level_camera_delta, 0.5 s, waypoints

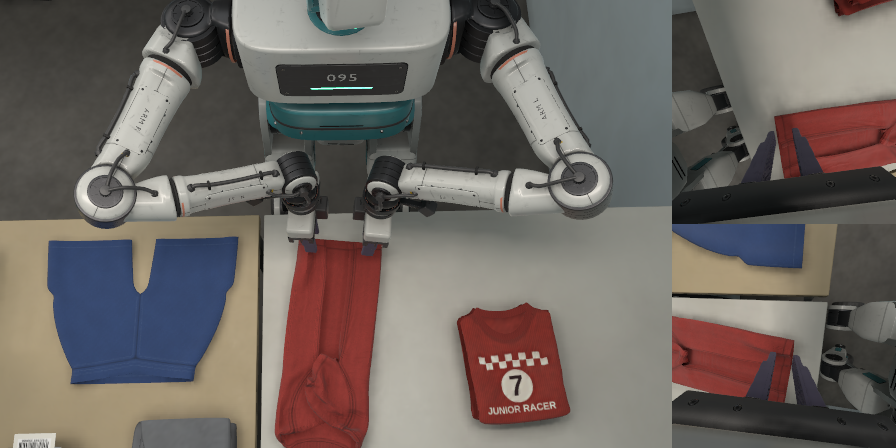R -59 1199 338, 6 99 -16, 8 15 98, 30. L 58 1200 331, -8 98 -15, -7 -16 -98, 31. Base. Camera 1246, -1 96 29, 100 1 0

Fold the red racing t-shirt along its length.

R495534500500500500500 L505534498 B500500500
